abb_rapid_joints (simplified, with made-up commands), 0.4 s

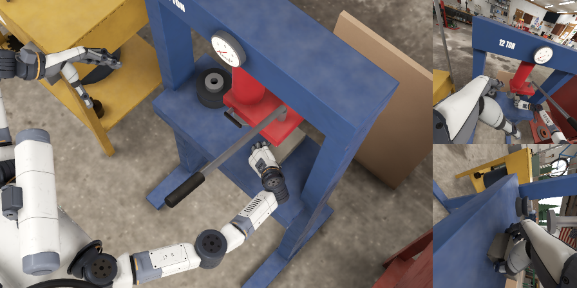R joints 74 34 -90 36 141 -50 -128, 644 -225 905, 62 1 -79, -1 100 0, 57, tips 15 10 124, 21 82 125, 4 82 126, -12 81 122, -27 80 109. L joints 127 49 -55 103 100 -91 102, 361 78 1411, 19 -77 -61, -97 -26 3, 96, tips 15 12 123, 21 -106 124, 4 -106 125, -13 -107 122, -28 -104 102. Torso joints 599. Camera 111 -541 2535, 26 27 -93, 69 -73 -2
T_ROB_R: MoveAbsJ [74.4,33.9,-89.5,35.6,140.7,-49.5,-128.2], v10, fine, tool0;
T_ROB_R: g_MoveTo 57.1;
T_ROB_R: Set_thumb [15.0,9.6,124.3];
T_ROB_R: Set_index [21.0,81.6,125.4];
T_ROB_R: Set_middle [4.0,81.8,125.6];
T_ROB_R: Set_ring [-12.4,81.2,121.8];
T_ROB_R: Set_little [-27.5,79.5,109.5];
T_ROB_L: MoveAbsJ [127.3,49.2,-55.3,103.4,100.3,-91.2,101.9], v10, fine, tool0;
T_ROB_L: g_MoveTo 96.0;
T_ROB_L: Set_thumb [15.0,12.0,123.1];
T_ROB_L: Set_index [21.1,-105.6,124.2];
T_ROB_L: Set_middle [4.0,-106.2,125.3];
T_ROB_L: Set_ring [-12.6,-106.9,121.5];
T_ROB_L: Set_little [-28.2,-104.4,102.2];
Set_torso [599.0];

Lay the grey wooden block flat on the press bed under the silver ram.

T_ROB_R: MoveAbsJ [74.8,37.4,-89.3,42.2,139.7,-46.0,-127.1], v80, fine, tool0;
T_ROB_R: g_MoveTo 39.1;
T_ROB_R: Set_thumb [18.3,55.6,112.2];
T_ROB_R: Set_index [20.0,60.1,122.2];
T_ROB_R: Set_middle [4.7,71.9,123.3];
T_ROB_R: Set_ring [-12.4,76.7,120.8];
T_ROB_R: Set_little [-27.4,81.0,109.4];
